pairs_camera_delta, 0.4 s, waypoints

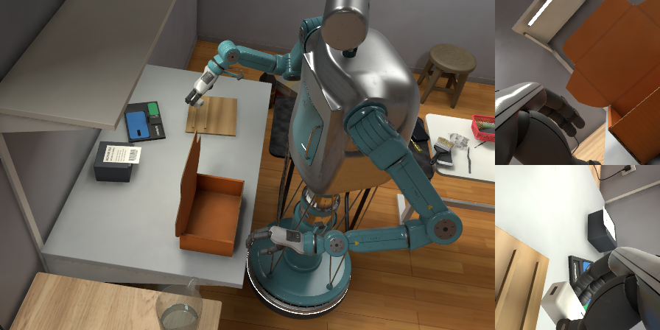R -196 -248 1812, -44 43 79, -54 58 -61, 29, tips 15 25 124, 21 69 125, 4 70 125. L 28 233 1373, -74 44 51, 67 53 51, 45, tips 15 -17 124, 21 -77 125, 4 -76 125. Base. Camera 2054, 10 -68 -73

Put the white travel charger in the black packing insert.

R: position x=-81 y=+38 z=-47 rotation rx=-2.4 ry=+17.1 rz=+18.6 grip=-14 thumb thumb_x=+1 thumb_y=+18 thumb_z=-5 index index_x=-1 index_y=-13 index_z=-4 middle middle_x=+0 middle_y=-6 middle_z=-2 | L: position x=+0 y=+0 z=+0 grip=+1 thumb thumb_x=+0 thumb_y=+0 thumb_z=+0 index index_x=+0 index_y=+0 index_z=+0 middle middle_x=+0 middle_y=+0 middle_z=-1 | base forward=+0 left=+0 turn_left=+0.0
